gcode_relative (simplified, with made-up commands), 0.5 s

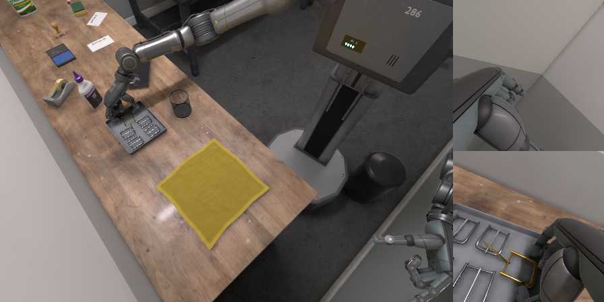R 682 -700 10, 6 20 -98, 95 -31 0, 37, tips 18 18 135, 18 93 137, 8 52 88, -12 48 79, -25 47 71. L 637 334 220, 77 -58 -27, -62 -78 -8, 83, tips 18 13 147, 18 -124 148, 7 -52 88, -12 -48 79, -26 -46 71. Camera 896 51 846, -37 -31 -88, -62 78 -2

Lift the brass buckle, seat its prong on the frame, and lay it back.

T1 G91 G1 X0.2 Y2.3 Z-6.7 A0.0 B0.0 C0.0 S27.7
T1 M100 (thumb) 1.1 6.5 -7.4
T1 M100 (index) 1.6 -6.8 -7.5
T2 G91 G1 X0.0 Y0.1 Z0.0 A0.0 B0.0 C0.0 S83.2
